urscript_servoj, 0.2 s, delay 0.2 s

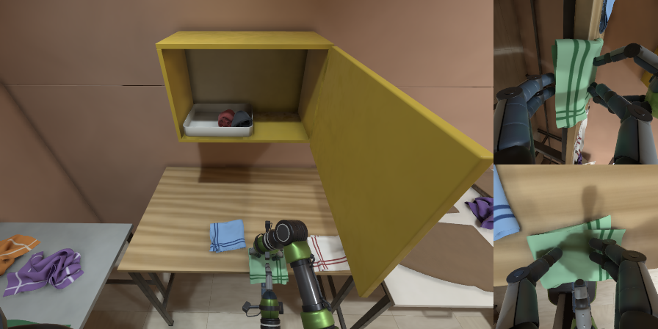R joints -20 10 100 33 -90 105, 533 -10 800, 21 -3 -98, 10 -99 5, 39, tips 0 -29 146, 12 28 147, -12 28 146. L joints -60 -7 77 60 76 118, 469 -18 773, 95 10 -31, 31 3 95, 61, tips 0 40 146, 12 -38 147, -12 -38 147. Torso joints 558. Base. Head 7 39. Camera 117 11 1576, 77 10 -63, 13 -99 0
servoj([-0.3428, 0.1793, 1.7487, 0.5796, -1.5672, 1.8398]) # right
rq_move(175) # right
set_thumb([0.000, -0.029, 0.146]) # right
set_index([0.012, 0.028, 0.147]) # right
set_middle([-0.012, 0.028, 0.146]) # right
servoj([-1.0387, -0.1144, 1.3480, 1.0485, 1.3273, 2.0555]) # left
rq_move(132) # left
set_thumb([0.000, 0.040, 0.146]) # left
set_index([0.012, -0.038, 0.147]) # left
set_middle([-0.012, -0.038, 0.147]) # left
set_torso([0.558])
set_base([0.000, 0.000, 0.0000])
set_head([0.1283, 0.6799])

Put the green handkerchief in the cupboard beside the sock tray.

servoj([-0.3447, 0.1795, 1.7431, 0.5744, -1.5674, 1.8390]) # right
rq_move(174) # right
set_thumb([0.000, -0.030, 0.146]) # right
set_middle([-0.012, 0.027, 0.146]) # right
servoj([-1.0415, -0.1255, 1.3877, 1.0561, 1.3153, 2.0284]) # left
rq_move(151) # left
set_thumb([0.000, 0.033, 0.145]) # left
set_index([0.012, -0.033, 0.146]) # left
set_middle([-0.012, -0.033, 0.146]) # left
set_base([0.000, 0.000, -0.0002])
